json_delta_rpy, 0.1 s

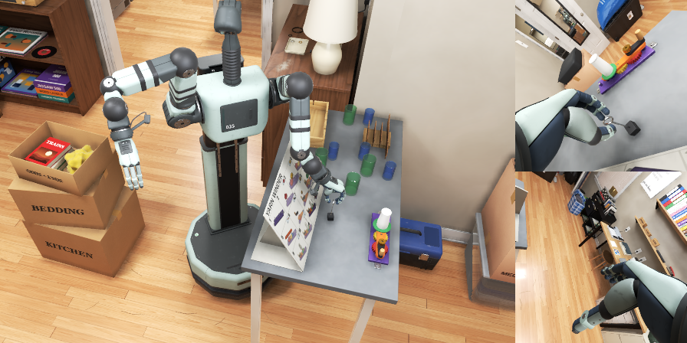R 382 -412 405, 0 0 -100, 100 0 0, 81, tips 13 -10 103, 18 89 104, 3 90 105, -11 90 102. L 457 256 108, 1 0 -100, -32 -95 0, 18, tips 13 -24 104, 20 -54 105, 5 -54 105, -8 -34 55. Base. Camera 1402 -415 1382, -66 25 -71, 35 94 1

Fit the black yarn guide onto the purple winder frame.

{"left": {"grip": 0.18, "thumb": {"thumb_x": -0.5, "thumb_y": 5.9, "thumb_z": 2.3}, "index": {"index_x": 0.9, "index_y": -2.2, "index_z": 1.6}, "middle": {"middle_x": 0.0, "middle_y": -1.5, "middle_z": 1.7}, "ring": {"ring_x": 0.0, "ring_y": 0.1, "ring_z": 0.9}}}
